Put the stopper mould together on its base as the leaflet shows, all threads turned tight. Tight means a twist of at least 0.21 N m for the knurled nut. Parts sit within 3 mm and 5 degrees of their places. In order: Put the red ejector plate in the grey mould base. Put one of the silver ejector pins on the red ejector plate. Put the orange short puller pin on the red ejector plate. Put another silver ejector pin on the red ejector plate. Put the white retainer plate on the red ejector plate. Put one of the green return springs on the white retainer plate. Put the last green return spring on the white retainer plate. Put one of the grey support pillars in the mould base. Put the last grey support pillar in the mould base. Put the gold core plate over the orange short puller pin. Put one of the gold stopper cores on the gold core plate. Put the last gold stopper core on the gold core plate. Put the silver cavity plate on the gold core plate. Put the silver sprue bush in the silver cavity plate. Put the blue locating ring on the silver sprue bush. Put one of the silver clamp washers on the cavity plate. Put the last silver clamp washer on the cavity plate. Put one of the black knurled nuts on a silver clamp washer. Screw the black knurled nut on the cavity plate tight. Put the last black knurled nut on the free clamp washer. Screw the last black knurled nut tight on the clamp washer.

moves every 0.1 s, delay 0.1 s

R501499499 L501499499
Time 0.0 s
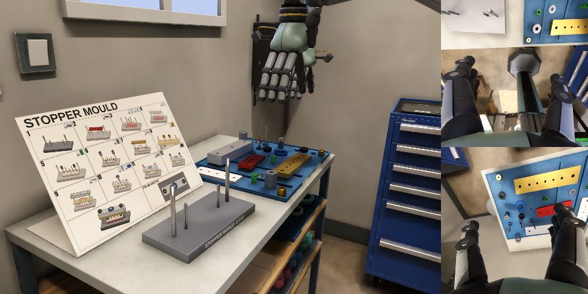C519 R572543538501600500438501421126t500425645i523574647m500574647r477574647e645453534 L539528439499600500561501579126t500576645i523426647m500426647r477426647e540438365

R501497499 L501497499
R501492499e497494499 L501493499e499494503
R501486499e497487500 L501486500e499486503
R502480499e498482500 L502480500e499481503
R502476500e498479499 L502476499e501479502
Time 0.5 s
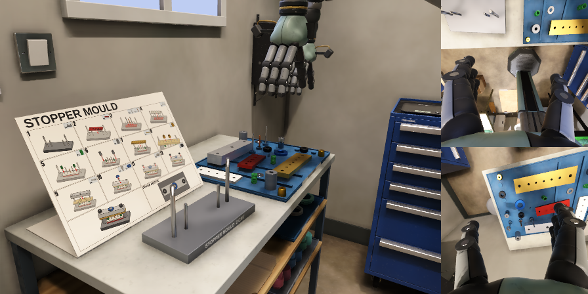C519 R572538538501600500438501421126t500425645i523574647m500574647r477574647e645448534 L539523439499600500561501579126t500576645i523426647m500426647r477426647e540432365

R501473500e498478498 L501474499e501478501
R501476499e497480499 L501476499e500479502
R501480499e497481499 L501479499e499480503
R501479499e497480499 L501478500e499480503
R501478499e497480499 L501478500e499480503
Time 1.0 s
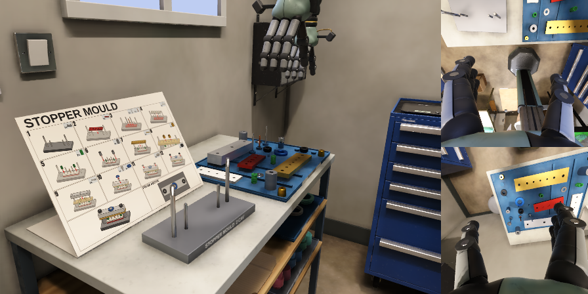C519 R572525538501600500438501421126t500425645i523574647m500574647r477574647e645436534 L539510439499600500561501579126t500576645i523426647m500426647r477426647e540420365

R501479499e497481499 L501479499e499480503
R501479499e497481499 L502480499e500480502
R501480499e497482499 L502480499e500481503
R501481499e497482500 L501481499e499481503
R502480499e497481500 L501479500e499480503
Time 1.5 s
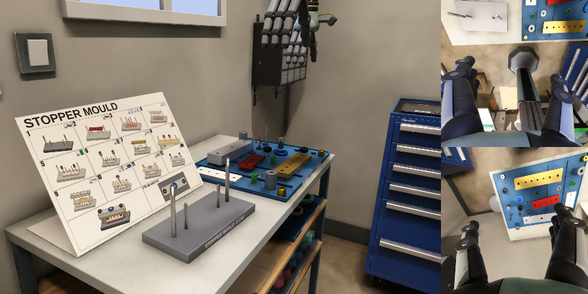C519 R572514538501600500438501421126t500425645i523574647m500574647r477574647e645425534 L539499439499600500561501579126t500576645i523426647m500426647r477426647e540409365

R501480500e497481500 L501480500e499480503
R501485500e497483500 L501486499e497483503
R501492499e497490500 L501492499e497490503
hold
hold
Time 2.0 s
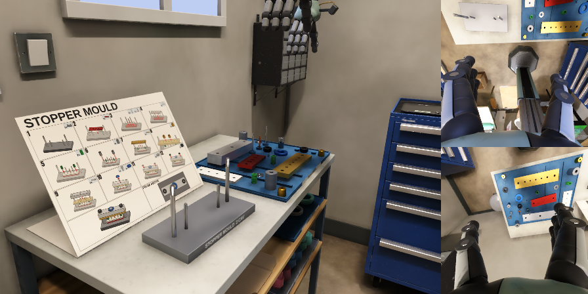C519 R572508538501600500438501421126t500425645i523574647m500574647r477574647e645417534 L539493439499600500561501579126t500576645i523426647m500426647r477426647e540402365

L501499499
hold
L502499499
B502502504
B507507515
R500499499 B514514530
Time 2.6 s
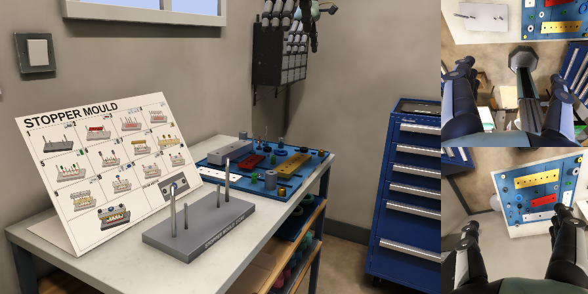C519 R571508538500600500439501421126t500425645i523574647m500574647r477574647e640417533 L538493438499600500561501580126t500576645i523426647m500426647r477426647e539402362

B520521543
B525527555
B529531564
B531534569
B531535571
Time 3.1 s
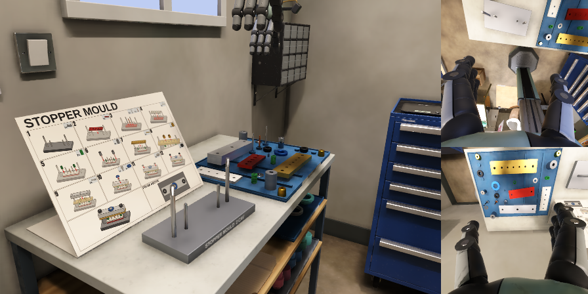C519 R527508514501600500456501410126t500425645i523574647m500574647r477574647e593417522 L515493410500600499544501590126t500576645i523426647m500426647r477426647e531402334

B530534569
B528532566
B525528558
B521522547
B516516534
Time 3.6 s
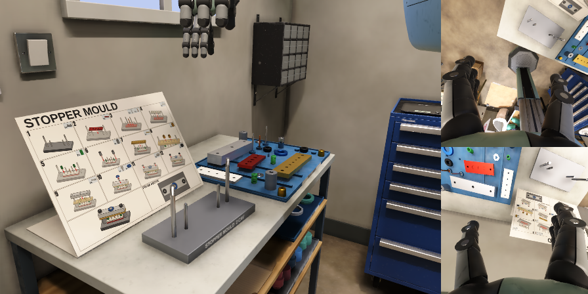C519 R483507473501600501479501402126t500425645i523574647m500574647r477574647e548417500 L496493369500600500521500598126t500576645i523426647m500426647r477426647e530402302

B509509520
hold
hold
hold
hold
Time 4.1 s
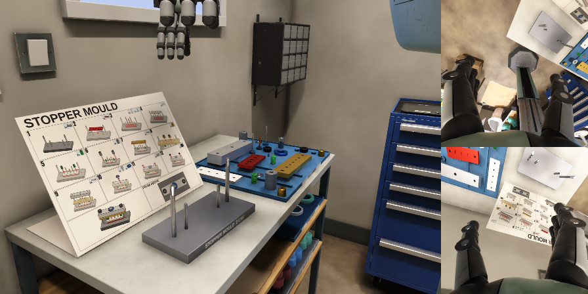C519 R476507466500600501484501401126t500425645i523574647m500574647r477574647e542417497 L495493362499600499516501599126t500576645i523426647m500426647r477426647e531402297

hold
hold
hold
hold
hold
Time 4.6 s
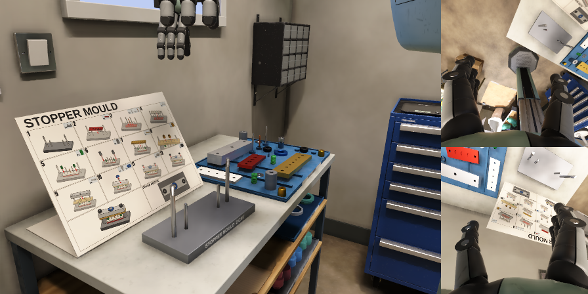C519 R475508465501600501484501401126t500425645i523574647m500574647r477574647e541417496 L494493361500600499516501599126t500576645i523426647m500426647r477426647e531402297

hold
L506499496
L511500490
L519500482
L525500477
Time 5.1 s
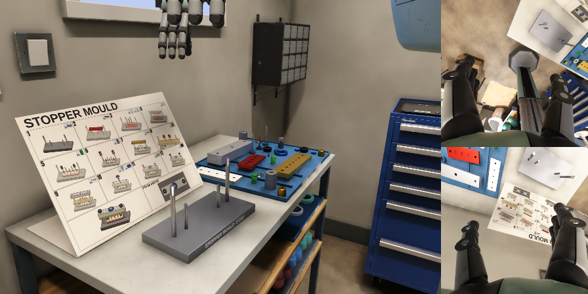C519 R476508465501600501484501401126t500425645i523574647m500574647r477574647e541417496 L497493359500600499516501599126t500576645i523426647m500426647r477426647e534403292

L527500476
L525499479
L519499485
L512499490
L507500495e505500496
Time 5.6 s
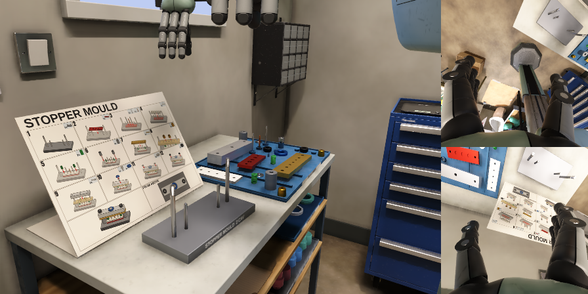C519 R476507465500600501484501401126t500425645i523574647m500574647r477574647e541417496 L509493348499600500516500599126t500576645i523426647m500426647r477426647e541407280

L505500497
hold
R502499500
hold
hold
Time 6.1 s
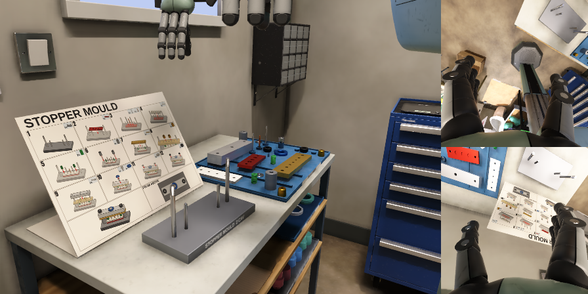C519 R476508465501600501484501401126t500425645i523574647m500574647r477574647e541417496 L510493346500600499516501599126t500576645i523426647m500426647r477426647e543407279

hold
hold
L502499501
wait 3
R502500501 L502499500
R503502505500503500500
R505506511500508500500
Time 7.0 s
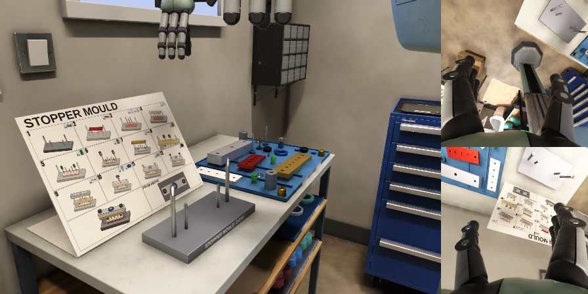C519 R476508465501600501483501401126t500425645i523574647m500574647r477574647e541418497 L510493346500600499516501599126t500576645i523426647m500426647r477426647e543407279

R508510519500513500500
R511515527499517500500
R515519533499522501500
R519523536500526501500
R524527539500530500500
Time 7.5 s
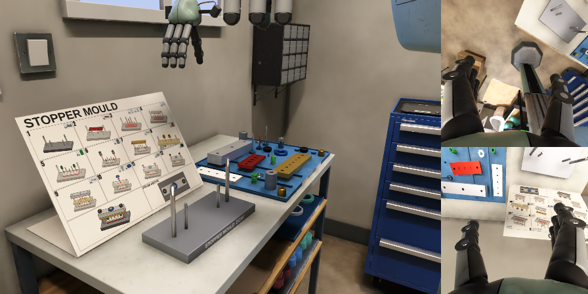C519 R481516478500600500453500412126t500425645i523574647m500574647r477574647e548425510 L510493346500600499516501599126t500576645i523426647m500426647r477426647e543407279

R528529540499533500500e523521531
R532531540500535500500
R536532539500536500500
R539532536500536500500
R541531531500535500500
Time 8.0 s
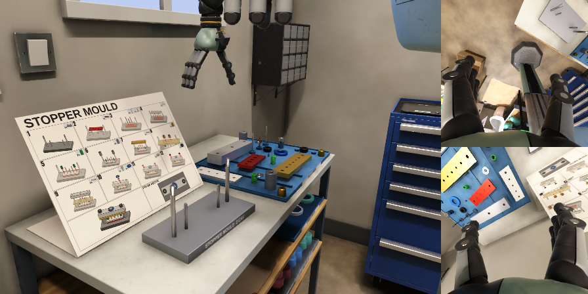C519 R499534500500600499409500459126t500425645i523574647m500574647r477574647e566438527 L511493347500600499516501599126t500576645i523426647m500426647r477426647e543407279

R541529527500535499500
R540526523500532499500 L501499499
R538523519501529500500
R534519514501526500500
R529516510500522500500
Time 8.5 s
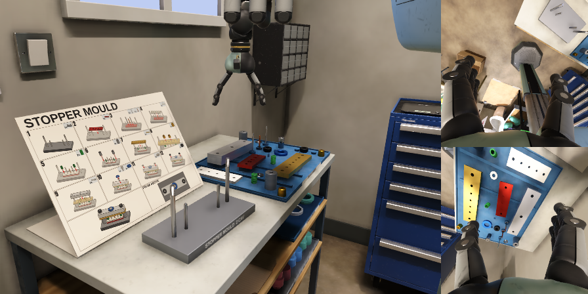C519 R520549513500600500402500519126t500425645i523574647m500574647r477574647e586450536 L511493347500600499516501599126t500576645i523426647m500426647r477426647e543407279

R523512507500517500500
R516507505501511500500
R509503502501506500500
hold
hold
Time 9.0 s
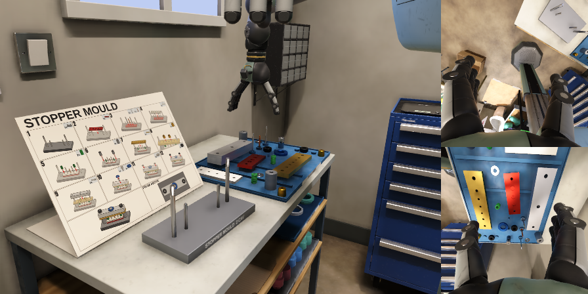C519 R529554516500600501409500542126t500425645i523574647m500574647r477574647e593453538 L511493347500600499516501599126t500576645i523426647m500426647r477426647e543407280

hold
R501499499
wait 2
R502499498
R502498498
hold
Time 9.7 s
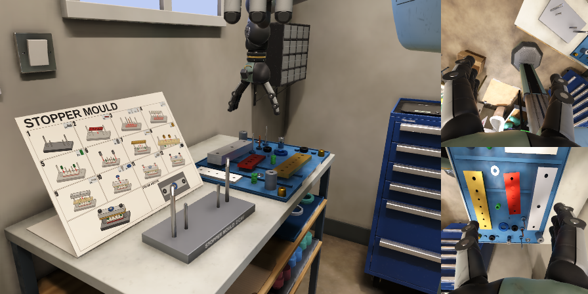C519 R529554516500600501409500542126t500425645i523574647m500574647r477574647e593453538 L511493347500600499516501599126t500576645i523426647m500426647r477426647e543407280

hold
hold
R502495501499500500500t500504500i500496500m500496500r500496500
R503494504498500502500t500507500i500493500m500493500r500493500
R505505508497500504500t500510500i500491500m500491500r500491500
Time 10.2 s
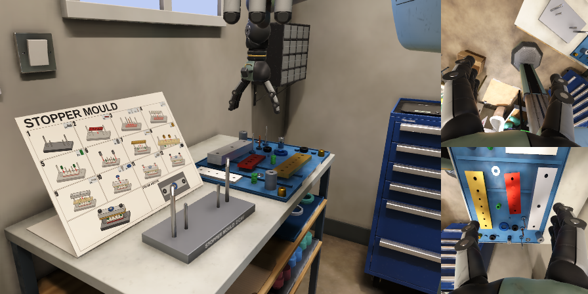C519 R529552517499600499409499542123t500429645i523569647m500569647r477569647e595454538 L510493347500600499516501599126t500576645i523426647m500426647r477426647e543407280

R507521510497501504500t500510500i500490500m500490500r500490500
R506535508498501504500t500509500i500490500m500490500r500490500e506513501
R503543505498500503500t500507499i500489499m500489499r500489499e497513500 Le499502501
R502542502t500506499i500489499m500489499r500489499e490511499
R501537500t500506500i500489500m500489500r500489500e488511498 Le498501501
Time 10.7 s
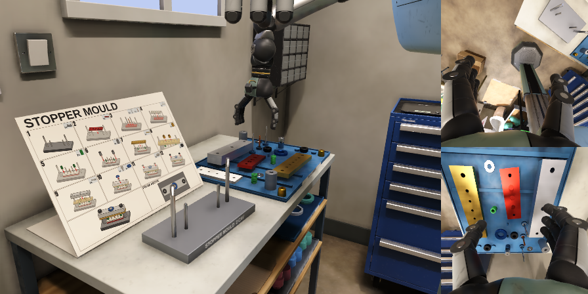C519 R532571521494600495410497543094t500441645i523553646m500553646r477553646e597460539 L511493347500600499516501599126t500576645i523426647m500426647r477426647e543407280

R501528499t500507499i500490500m500490500r500490500
R502520499500500501500t500508499i500489500m500489500r500489500
R501511499t500509500i500495500m500495500r500495500
R501506499t500510500i500495500m500495500r500495500
R501502499t500510500i500497500m500497500r500497500
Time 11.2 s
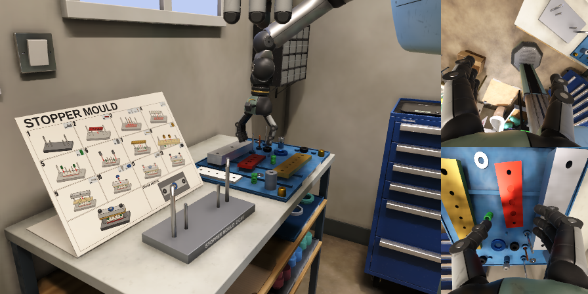C519 R532581521493600495410496543072t500451645i523541646m500541646r477541646e593463538 L511493347500600499516501599126t500576645i523426647m500426647r477426647e543407279

Rt500501500i500498500m500498500r500498500
Rt500511499i500491499m500491499r500491499
Rt500502500i500499500m500499500r500499500
Ri500500501m500500501r500500501
Rt500501501i500503501m500503501r500503501
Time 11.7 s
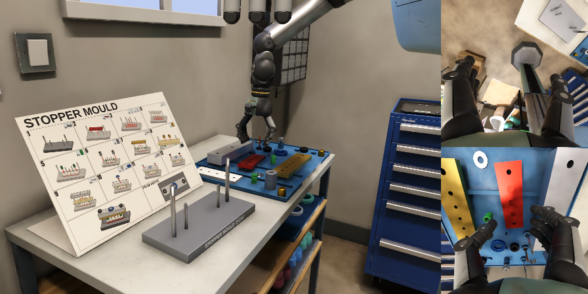C519 R532582521493600495410496542061t500459645i523537647m500537647r477537647e594463538 L510493347500600499516501599126t500576645i523426647m500426647r477426647e543407279

Rt500501500
hold
Rt500501500
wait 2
R501506499
R500515498
R500522497
R500526498500499501500
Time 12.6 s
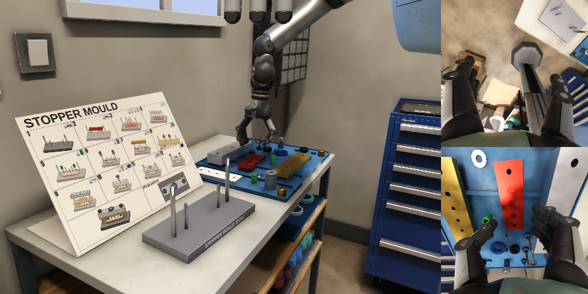C519 R531586520493600495410496542060t500460645i523538647m500538647r477538647e590465537 L511493347500600499516501599126t500576645i523426647m500426647r477426647e543407279

R501523498
R502518498e493511497
R501510499
R501505499
R500501499
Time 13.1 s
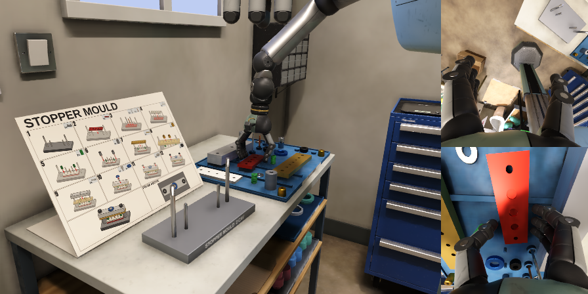C519 R531597520493600494409496542060t500460645i523538647m500538647r477538647e586470536 L511493347500600499516501599126t500576645i523426647m500426647r477426647e542407279

hold
hold
Rt500504500i500496500m500496500r500496500
Rt500505500i500495500m500495500r500495500
Rt500505500i500495500m500495500r500495500
Rt500505500i500495500m500495500r500495500
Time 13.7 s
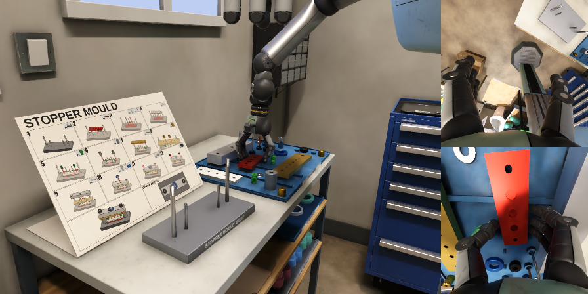C519 R531597520492600494409495542052t500464645i523534647m500534647r477534647e586470536 L511493347500600499516501599126t500576645i523426647m500426647r477426647e542407279

Rt500505500i500494500m500494500r500494500
Rt500505500i500494500m500494500r500494500
Rt500501499i500499499m500499499r500499499
Rt500510498i500496499m500496499r500496499
Rt500518495i500492498m500492498r500492498
Rt500524493i500489497m500489497r500489497
Rt500522493i500488497m500488497r500488497
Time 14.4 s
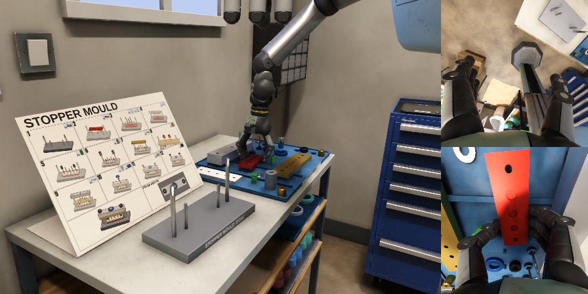C519 R531597520492600494409495542045t500468645i523530647m500530647r477530647e586470536 L511493347500600499516501599126t500576645i523426647m500426647r477426647e542407279

Ri500487497m500487497r500487497
hold
Ri500488497
hold
R501495499
R501487499
R500476497500498500500
R499465494500495500500
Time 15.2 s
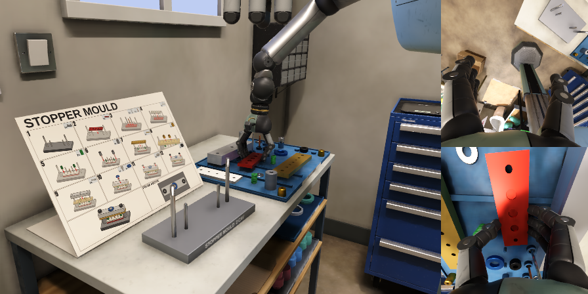C519 R531594520492600494409495541044t500468644i523530647m500530647r477530646e589468537 L510493347500600499516501599126t500576645i523426647m500426647r477426647e542407279

R496466488500491500500
R494477482501487500500
R492486477502483500500
R491490476502482500500
R491492476501482500500
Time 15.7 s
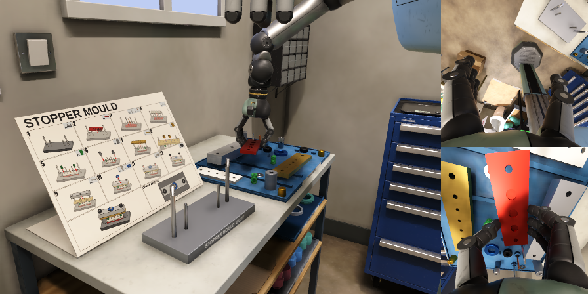C519 R528581511494600495402495519044t500468644i523530647m500530647r477530646e587465537 L511493347500600499516501599126t500576645i523426647m500426647r477426647e542407280

R492492476501481501500
R492491476501481501500e481497495
R492491476501482500500e478496494
R492491476501482500500e478498493
R492492476501482500500e479498493
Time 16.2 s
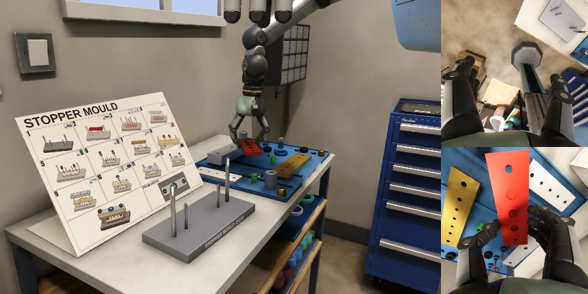C519 R523577499495600495402494483044t500468644i523530647m500530647r477530646e578464534 L511493347500600499516501599126t500576645i523426647m500426647r477426647e542407279

R492492476501482501500e479497492
R492491476501481501500
R492491476501481500500
R492491476501482500500
R492491476501482500500
